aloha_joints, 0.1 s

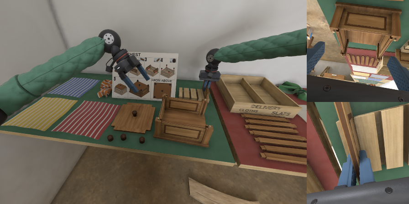R joints -56 130 40 94 111 -67 47, 819 -441 66, -1 0 -100, 30 96 0, 7. L joints 80 35 -64 109 115 -83 -44, 659 -25 224, -31 -55 -78, 88 -48 0, 110. Torso joints 529. Camera 150 -13 502, 79 -10 -60, -13 -99 0
[1.393, 0.603, -1.122, 1.894, 2.014, -1.456, -0.760, 1.00, -0.970, 2.269, 0.692, 1.639, 1.941, -1.176, 0.825, 0.07, 0.529]

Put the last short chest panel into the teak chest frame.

[1.393, 0.603, -1.122, 1.895, 2.014, -1.455, -0.760, 1.00, -0.965, 2.269, 0.693, 1.639, 1.944, -1.181, 0.824, 0.00, 0.529]
